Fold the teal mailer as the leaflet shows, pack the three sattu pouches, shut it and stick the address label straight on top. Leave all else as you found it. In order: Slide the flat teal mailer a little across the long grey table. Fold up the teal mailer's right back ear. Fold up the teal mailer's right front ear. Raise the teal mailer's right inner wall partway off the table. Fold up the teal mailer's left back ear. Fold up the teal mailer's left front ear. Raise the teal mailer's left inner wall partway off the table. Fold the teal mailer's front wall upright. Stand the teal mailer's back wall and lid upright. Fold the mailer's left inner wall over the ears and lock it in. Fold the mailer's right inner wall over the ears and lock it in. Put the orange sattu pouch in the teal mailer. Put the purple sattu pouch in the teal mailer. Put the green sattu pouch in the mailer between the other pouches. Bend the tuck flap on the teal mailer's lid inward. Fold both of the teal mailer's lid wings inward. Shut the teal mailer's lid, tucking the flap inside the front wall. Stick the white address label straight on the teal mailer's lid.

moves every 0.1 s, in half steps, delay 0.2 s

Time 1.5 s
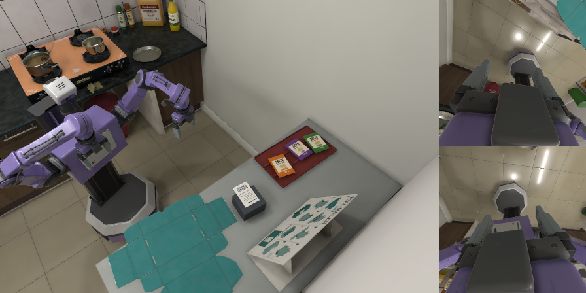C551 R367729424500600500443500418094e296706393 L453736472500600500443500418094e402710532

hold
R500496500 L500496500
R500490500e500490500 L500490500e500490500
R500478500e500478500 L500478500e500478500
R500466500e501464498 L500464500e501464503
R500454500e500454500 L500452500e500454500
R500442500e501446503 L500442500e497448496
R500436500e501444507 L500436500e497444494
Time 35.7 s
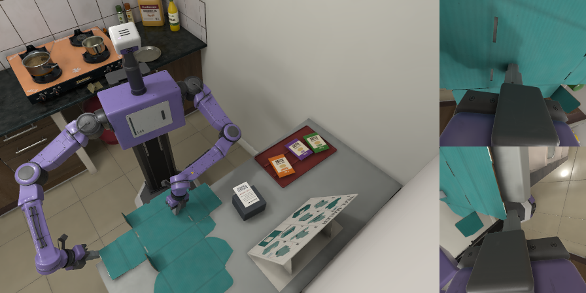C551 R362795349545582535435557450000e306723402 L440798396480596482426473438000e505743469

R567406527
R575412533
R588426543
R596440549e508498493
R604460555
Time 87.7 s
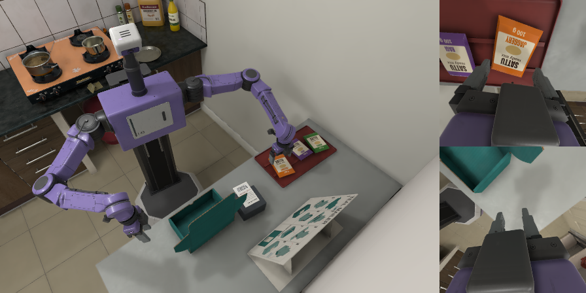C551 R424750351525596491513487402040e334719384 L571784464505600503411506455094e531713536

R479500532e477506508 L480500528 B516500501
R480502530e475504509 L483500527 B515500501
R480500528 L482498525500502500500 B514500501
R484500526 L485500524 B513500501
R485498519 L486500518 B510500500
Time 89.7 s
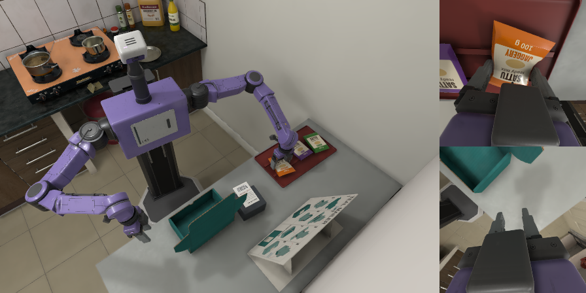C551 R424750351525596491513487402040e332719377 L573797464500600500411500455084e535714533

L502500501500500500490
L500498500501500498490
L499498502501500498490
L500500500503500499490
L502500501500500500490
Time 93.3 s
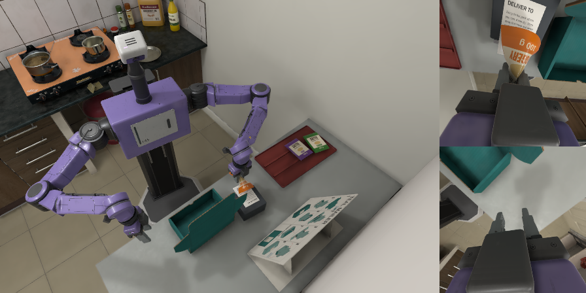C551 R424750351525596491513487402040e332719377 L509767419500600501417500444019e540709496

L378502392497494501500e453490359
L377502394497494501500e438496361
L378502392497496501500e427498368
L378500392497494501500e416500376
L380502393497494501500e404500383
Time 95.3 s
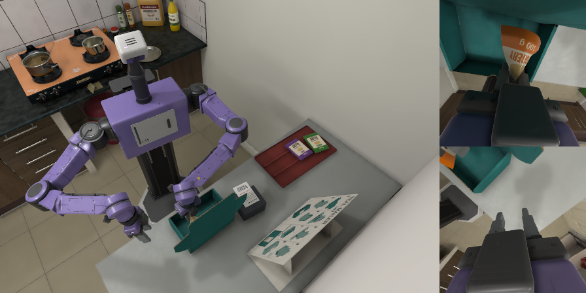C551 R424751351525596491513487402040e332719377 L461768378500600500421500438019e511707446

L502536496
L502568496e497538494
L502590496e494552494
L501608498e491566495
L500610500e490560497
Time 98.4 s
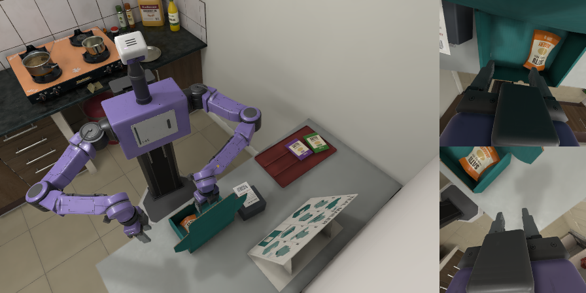C551 R424750351525596491513487402040e332719377 L485769395500600499421499439076e530708466

L622498599e544506630
L622498599e533504633
L622498599503502499518e523508635
L622496599e512508626
L622500599e501508625
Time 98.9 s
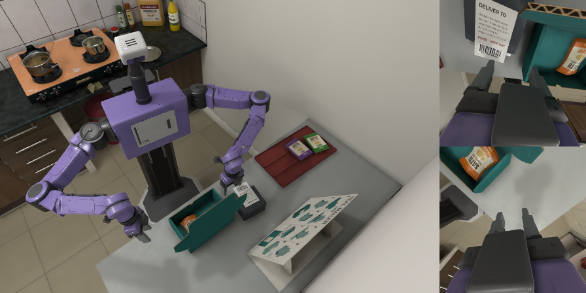C551 R424751351525596491514487402040e332719377 L508768414499600499420499440076e539709489

L622500599e493506619
L622504599e485508612
L620502598e480508601
L620504598e475508593
L619502600501502498500
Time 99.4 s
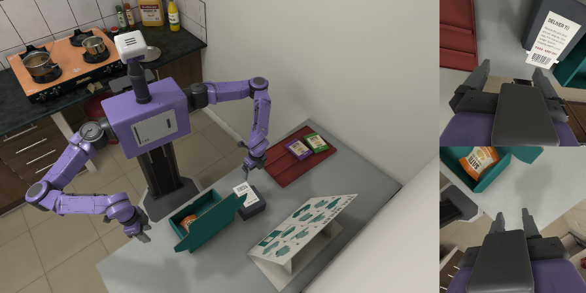C551 R424751351525596491513487402040e332719377 L537768436499600500420499440094e539711521

L620502598
L620502598
L620502598
L620502598
L618502597
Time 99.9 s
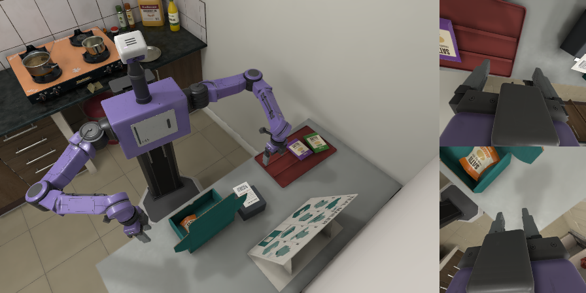C551 R424750351525596491513487402040e332719377 L564769457500600500419500441094e534712536

L619502595
L617504594500502500500
L615512591
L604530585
L586564568
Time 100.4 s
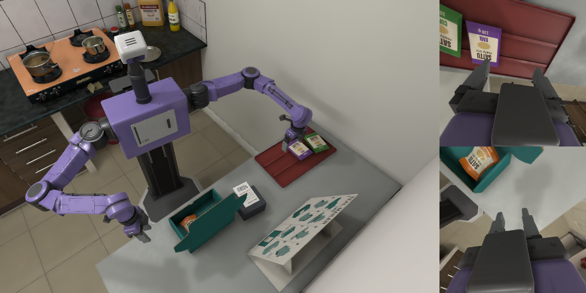C551 R424750351525596491513487402040e332719377 L590770478499600500419499442094e532713539

L564590550
L539576530
L518542512
hold
hold
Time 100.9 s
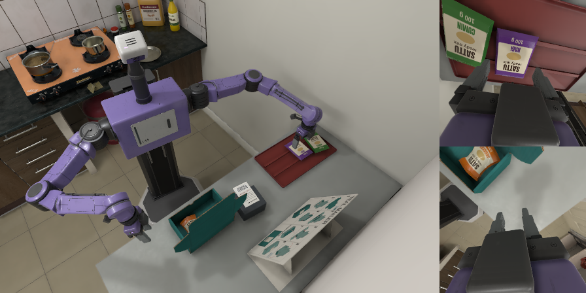C551 R424751351525596491513487402040e332719377 L603783489499600500419499442094e534713534

L498500499501500498500
hold
hold
L497528496
L497552494500502500500
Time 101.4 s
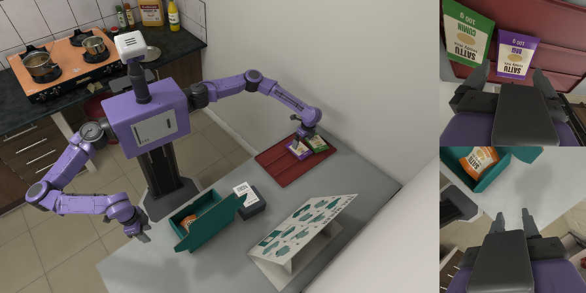C551 R424751351525596491513487402040e332719377 L603783488500600500419500442094e534713534

L497574494
L500570496
L500552500
L500530500498500499460
L500512504500500500460
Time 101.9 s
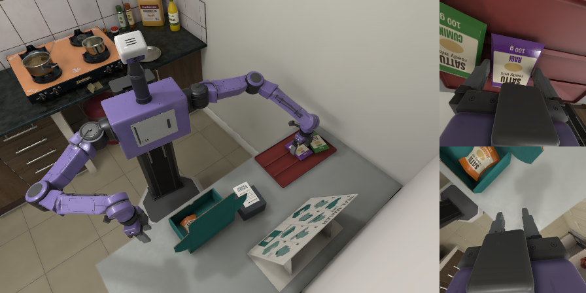C551 R424751351525596491513487402040e332719377 L603796487499600500418500443094e536714530

L502506505501500498460
L503500504501500498490
L502498501501500498490
L500496500500500500490
L500498500500500500490
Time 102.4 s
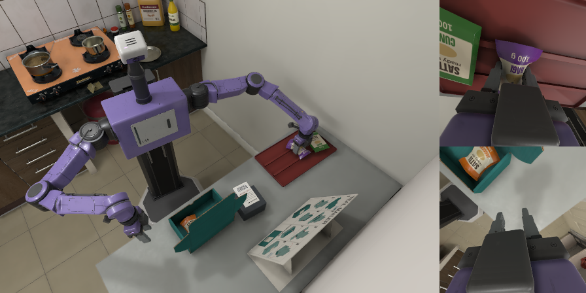C551 R424751351525596491513487402040e332719377 L603797488500600500418500443036e536715531

L500498500500500500490
L500500500500500500490
hold
hold
hold
L500500500500500500490
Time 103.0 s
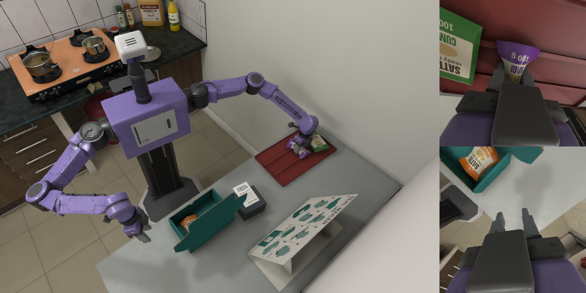C551 R424751351525596491513487402040e332719377 L603797488500600500418500443026e536715530

L500500500500500500490
hold
hold
L496446498
L494394494
L486356488
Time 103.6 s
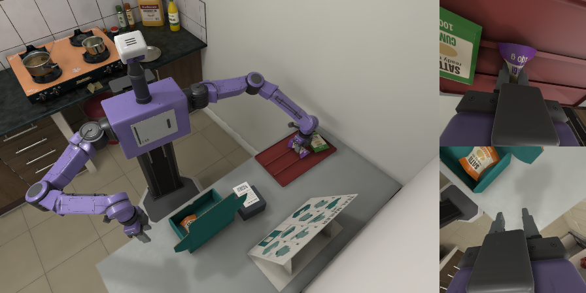C551 R424751351525596491513487402040e332719377 L603797488500600500418499443018e536715530

L472362480
L448394461502498501500
L425430437
L401464418502498501500
L385484405
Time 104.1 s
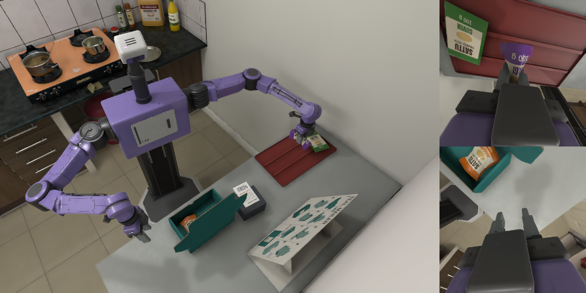C551 R424750352525596491513487402040e332719377 L598773484500600499418500442018e533713537

L375492399
L371496397
L371496397499498502500
L374498397
L374498397
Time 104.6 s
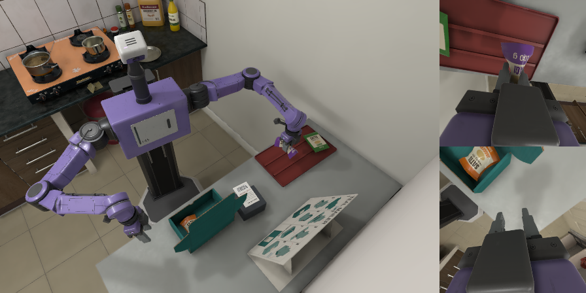C551 R424750351525596491513487402040e332719377 L572768463501600500419501441018e533712537

Re499500502 L373498398e527494437
L371496397e528494426
L373498398499498502500e528498413
L374496397e524494404
L375498399e518492390
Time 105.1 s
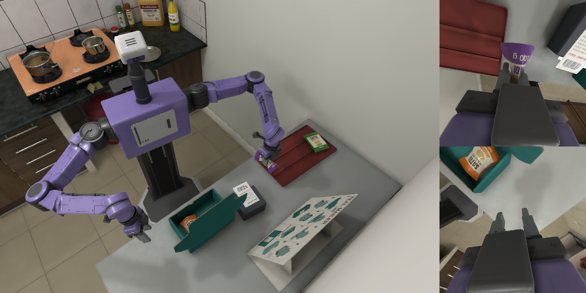C551 R424751351525596491513487402040e332719377 L547768444500600500420501441018e537711527

L375498399e512488384
L376498397e504492373
L378500397500498500500
L379502395
L379504395e470490361
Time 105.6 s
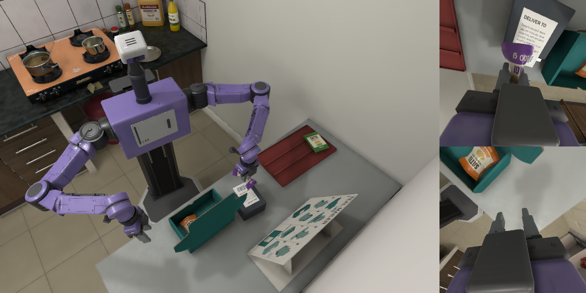C551 R424750351525596491513487402040e332718377 L517767420500600500420500440018e540709497

L380504393e456494361
L380504393497498501500e444498363
L389502398e437498376
L420502428
hold
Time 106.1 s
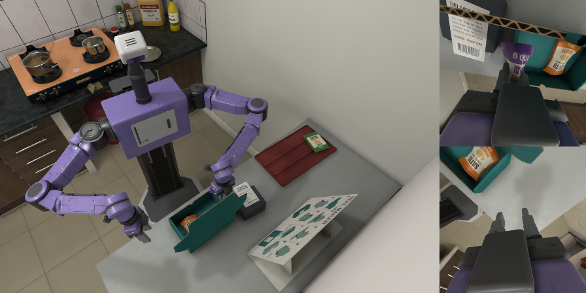C551 R424751351525596491513487402040e332718377 L494768399500600501421501439018e533707473

L491500491
hold
hold
hold
hold
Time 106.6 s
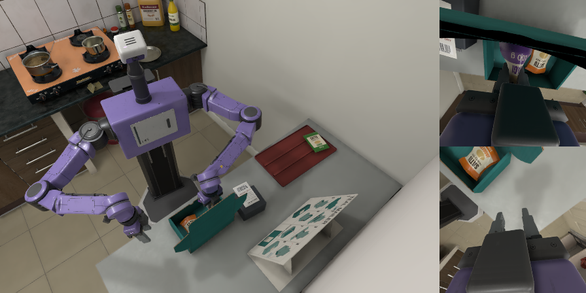C551 R424750352525596491513487402040e331718377 L483768391500600500421500438018e527707462

hold
L500498500
hold
hold
hold
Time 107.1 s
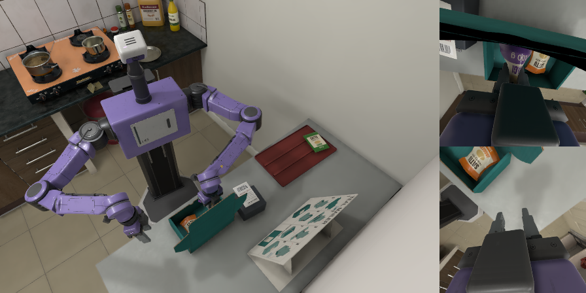C551 R424751351525596491513487402040e331718377 L483768390500600500421500438018e527707462

L501514498
L504534497
L504568497e500536496
L503592499e497552496
L500610500e496562498
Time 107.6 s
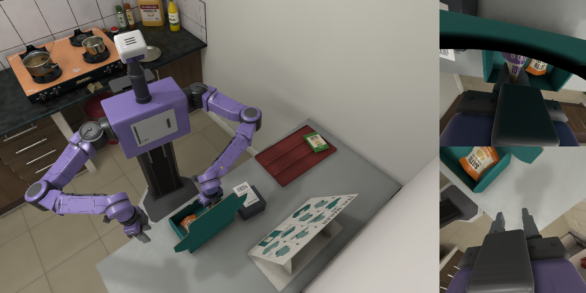C551 R424751351525596491513487402040e331718377 L484772390500600500421500438018e527708462

L500610500e493558496
L499588502e493544496
L499558502500500500532e496530500
L500526500
L500508500500500500540
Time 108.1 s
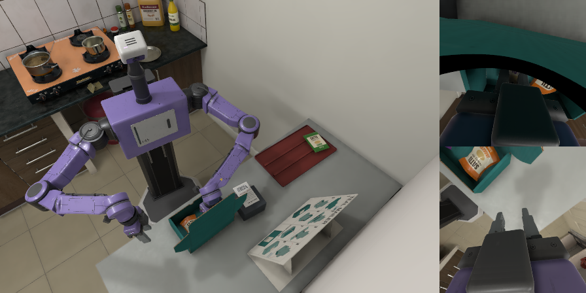C551 R424751351525596491513487402040e332719377 L484794390500600500421500438025e525721461

L500496500500500500526
L500492500
L500492500
hold
hold
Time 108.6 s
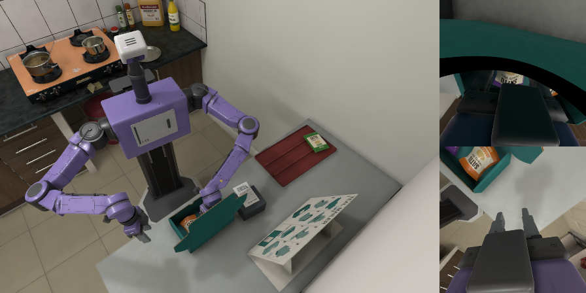C551 R424751351525596491513487402040e332718377 L484795390500600500421500438076e525721460

hold
hold
hold
L501500503
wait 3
L500448500496502498500
L502396501493502496500e514448512
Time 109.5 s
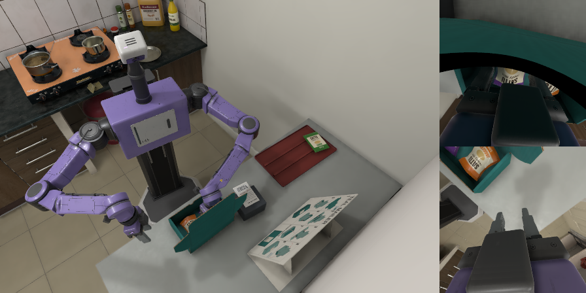C551 R424751351525596491513487402040e332718377 L484794390500600500421500438076e525721461

L508360506491504495500e522430523
L521370520492504494500e524436536
L555410545492504494500e540456569
L588452569494504494500e551480600
L613482590493504496500e556498629
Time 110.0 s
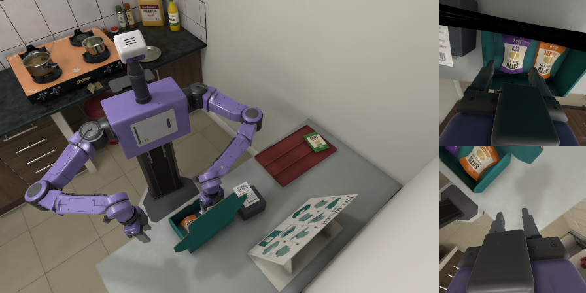C551 R424750351525596491513487402040e332718377 L486773392503600495420499440076e528711464

L620490598493504496500e547506641
L623492602492504494500e537512651
L621492601492504494518
L622496599494504494500
L623498597494504494500
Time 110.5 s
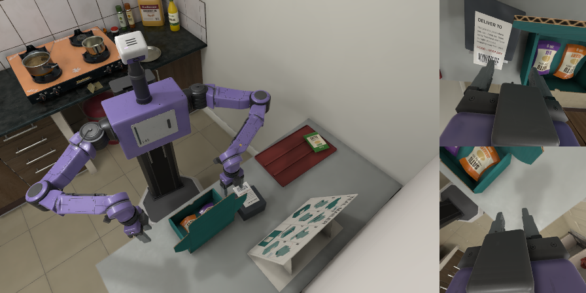C551 R424750351525596491514487402040e332719377 L510768411506599488418498443076e539709490

L625502598494504494500
L625502598492504494500
L622502599492504494500
L620502598492504494500
L620502598494504494500
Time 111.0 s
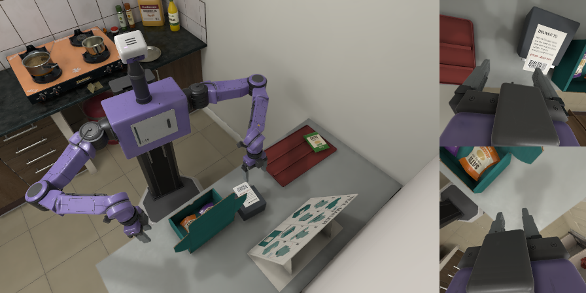C551 R424751351525596491513487402040e331718377 L537768431509598482416498446094e538711522

L621502596494504494500
L623502597492504494500
L623502597492504494500e464502560
L622502599492504494500e468498547
L620500598492504494500
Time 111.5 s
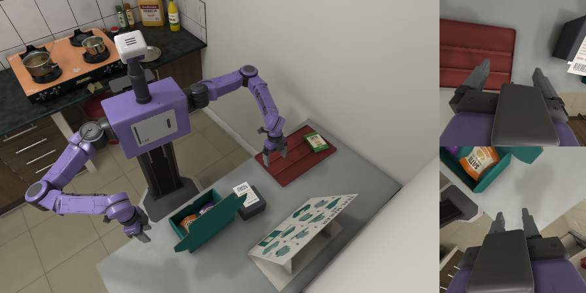C551 R424751351525596491513487402040e332718377 L566769454513596475414498449094e528713546

L621500596492504494500
L621500596492504494500
L621502596492504494500
L621502596493504492500
L621502596493504492500
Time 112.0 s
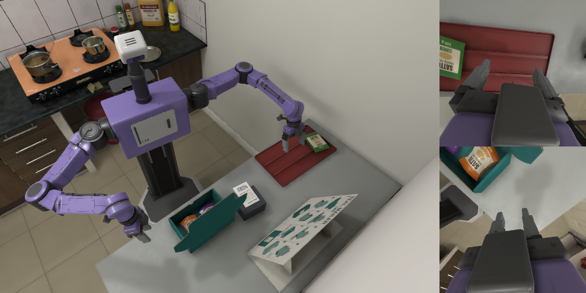C551 R424750351525596491513487402040e332718377 L593769475515594469412498452094e524713551

L620504593492504494500
L616512589492504494500
L606528581492504494500
L587564567492504494500
L564590550494502494500
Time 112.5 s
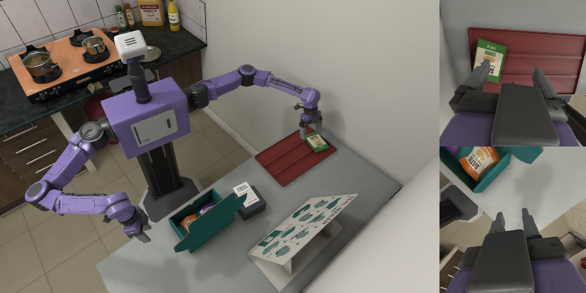C551 R424750351525596491513487402040e332718377 L616770493517591463411499455094e528714546

L539576530497500494500
L520540513
hold
hold
hold
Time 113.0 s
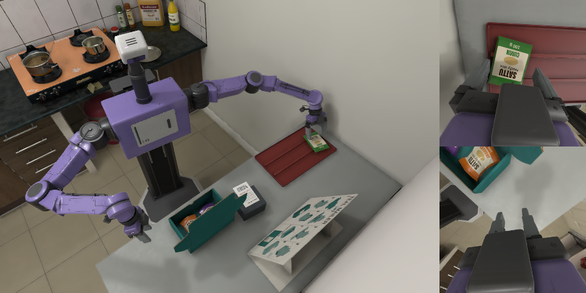C551 R424751351525596491513487402040e332718377 L627783502520589459410500456094e535715533

hold
hold
hold
L499500497
hold
hold
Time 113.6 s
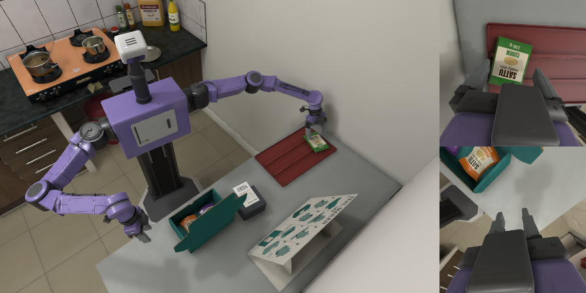C551 R424751351525596491513487402040e332718377 L627783502520589459410500456094e535715533

hold
L503528506
L505552512
L505564512
L502554505
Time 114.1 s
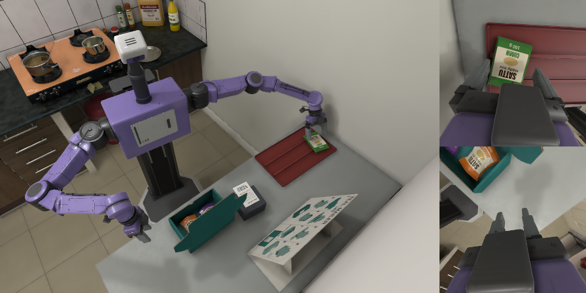C551 R424750352525596491513487402040e332718377 L628787502520589459410500456094e536716530

L488534496
L476516490
L476510490
L486512492500502500460
L496512498499500502460
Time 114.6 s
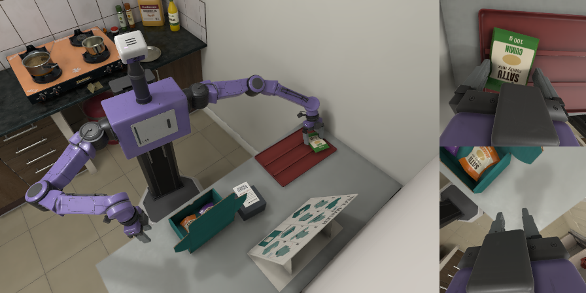C551 R424751351525596491513487402040e332718377 L626794502521589459410501456094e536717529

L501506498501500503460
L498502499501500503490
L496502498501502503490
L498502499499500502490
L498504499499500502490
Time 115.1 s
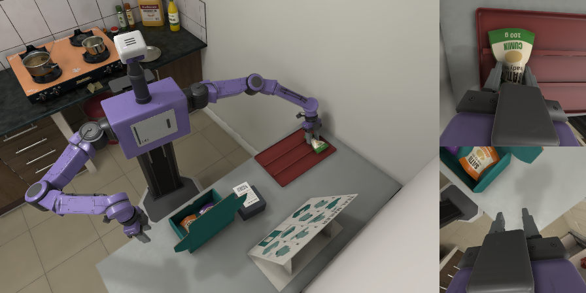C551 R424751351525596491513487402040e332718377 L625795501521589460410501456042e536717531

L498504499499500502490
L498504499499500502490
L497504501499500502490
hold
hold
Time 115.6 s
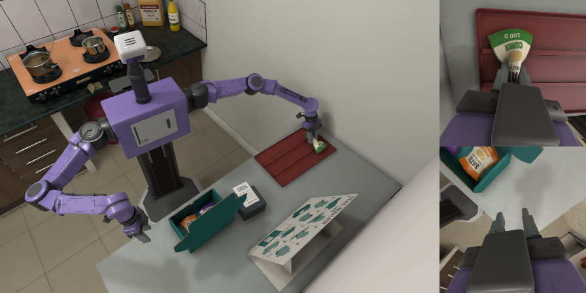C551 R424751351525596491513487402040e332718377 L625795501521589459410501456018e536716531

L498504499
hold
hold
L500500500500500500500
hold
hold
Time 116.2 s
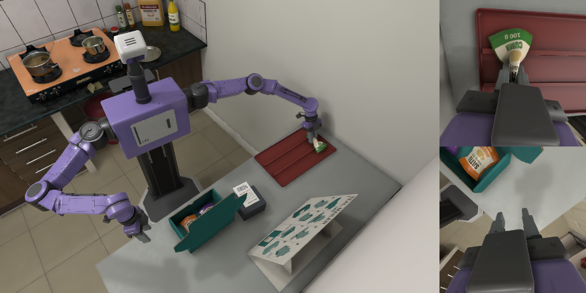C551 R424751351525596491513487402040e332718377 L625795501521589459410501456018e535716531

L500502500
hold
L498504499
L496504500501500503500
L494506499500500504500
hold
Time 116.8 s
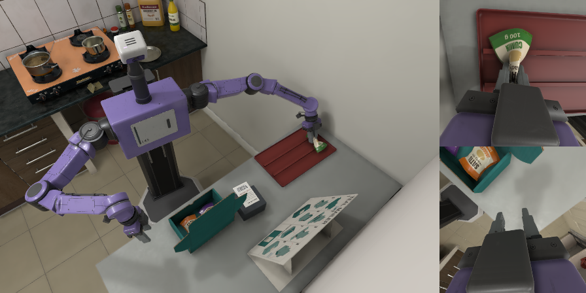C551 R424751351525596491513487402040e332718377 L625795501521589459410501456018e535716531

hold
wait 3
R503500499
R504500500
hold
hold
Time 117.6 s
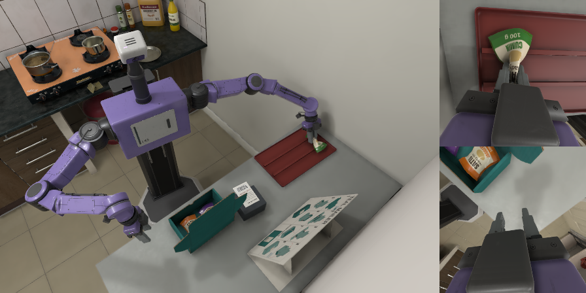C551 R424751351525596491513487402040e332718377 L625795501520589459410500455018e535716531

hold
L489452499501500503500
L483398498501498503500
L479352498501496503500
L471344498502496501500
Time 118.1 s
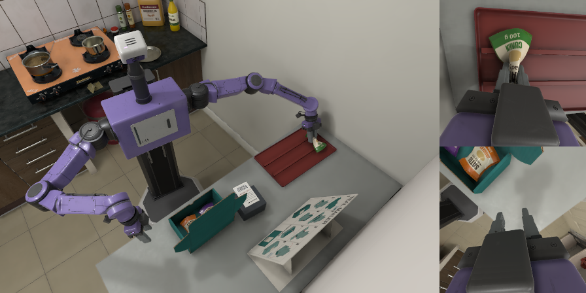C551 R425751351525596491513487402040e332718376 L624792501519589459410499456018e535716532

L456364485502496501500
L436394466502496501500
L411434441504494502500e453498559
L389464423
L373482410504496502500
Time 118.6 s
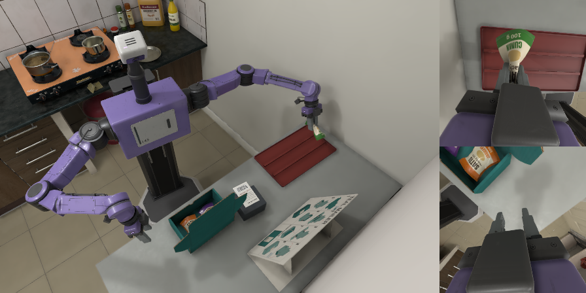C551 R425751351525596491513487402040e332718376 L613762496520590462412500452018e524715550

L369488405501496503500
L368490403501496503500
L367494404501496503500
L367492404501496503500
L367492404
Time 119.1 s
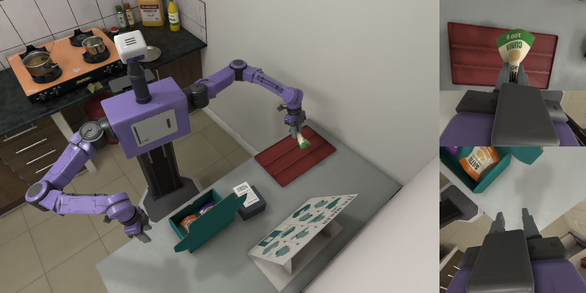C551 R425751351525596491513487402040e332718376 L585760477521591464414500449018e517714558

L367492404501496503500
L367492404503496504500
L367492404
L369492405503496504500
L369494405
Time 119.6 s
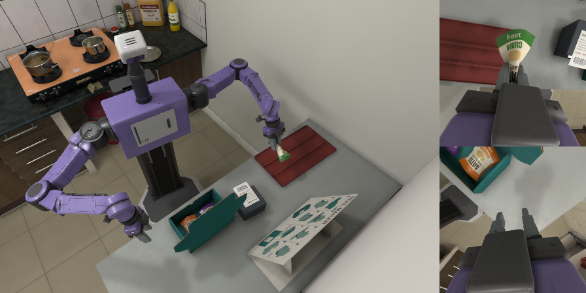C551 R425751351525596491513487402040e332718376 L556758457521592466416500446018e520712555

L369492405501496503500
L370492404501496503500
L370494404501496503500
L373496403501496503500
L374498401501496503500
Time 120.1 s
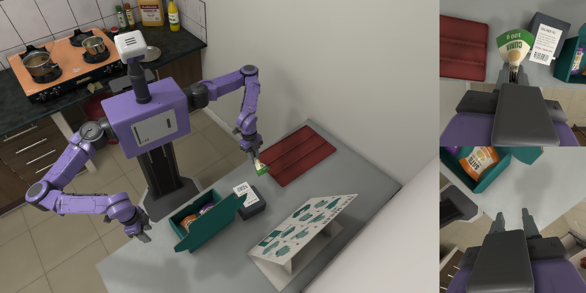C551 R425750351525596491513487402040e332718376 L531757438521592468417500444018e531711541

L377502398501496503500e536498322
L377504394502496501500e519494315
L377506394502496501500e498496313
L377506394501496503500e475490317
L377506394501496503500e458486328
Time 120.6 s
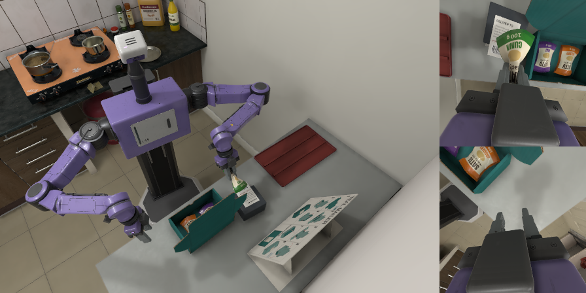C551 R425751351525596491513487402040e332718376 L501757414521593471419500441018e540710497

L379506395501496503500e440488336
L380506393501496503500e423488346
L386506399501496503500e416494365
L420504430
L460502465
